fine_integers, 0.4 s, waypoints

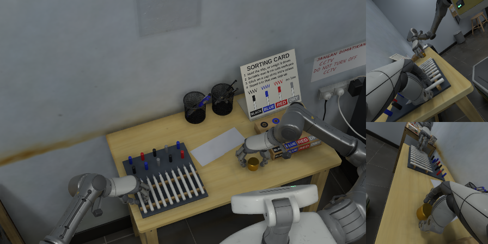R 502 -179 24, 0 0 -100, 50 87 0, 48, tips 13 19 134, 26 83 135, 7 83 135, -11 43 71. L 506 245 28, 0 -31 -95, 0 95 -31, 11, tips 17 -38 134, 25 -66 136, 7 -65 135, -11 -43 71. Base. Camera -451 394 1602, 60 -20 -77, -35 -94 -3
50219,-17940,2397,-8124,-30336,19,4807,1334,1860,13389,2566,8261,13534,661,8313,13509,-1070,4307,7103,50583,24490,2777,-19,30991,-4945,1126,1653,-3812,13382,2547,-6568,13553,669,-6548,13501,-1072,-4331,7099,0,0,0

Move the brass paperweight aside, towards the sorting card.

50228,-17950,2386,-8131,-30351,27,3871,1434,2360,13389,2566,7761,13534,661,7813,13509,-1072,4297,7075,50542,24478,2483,-19,31001,-4935,750,1661,-4053,13471,2555,-6184,13569,665,-6562,13522,-1072,-4333,7131,-1,1,2
